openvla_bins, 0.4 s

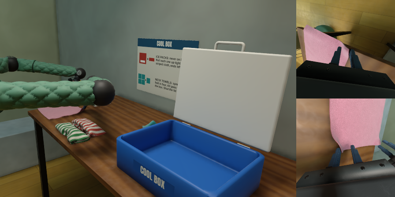R -452 47 1534, -46 73 51, -70 -65 30, 32. L -604 -1 1731, -34 94 -2, 66 26 71, 28. Camera 525, 3 -96 -27

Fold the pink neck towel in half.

133 111 116 95 172 136 84 134 107 125 138 132 117 78
